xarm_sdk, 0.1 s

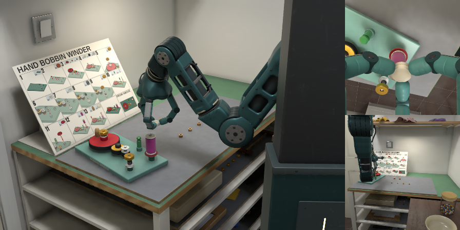R 188 390 125, 0 0 -100, -71 -70 0, 20, tips 0 -19 135, 15 9 136, -17 10 136. Base. Camera -954 266 664, 91 6 -40, 6 -100 -2
arm.set_servo_cartesian([188.1, 389.6, 124.6, -180.0, -0.2, -45.3])
arm.set_gripper_position(116)
arm.move_thumb(0.0, -18.9, 135.5)
arm.move_index(14.9, 8.6, 135.7)
arm.move_middle(-16.5, 9.5, 135.8)
base.move(0.0, 0.0, 0.0)

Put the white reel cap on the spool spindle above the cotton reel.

arm.set_servo_cartesian([166.3, 401.3, 121.5, -180.0, -0.2, -41.3])
arm.set_gripper_position(30)
arm.move_thumb(0.0, -14.0, 133.0)
arm.move_index(6.9, 3.6, 130.5)
arm.move_middle(-8.7, 4.7, 131.2)
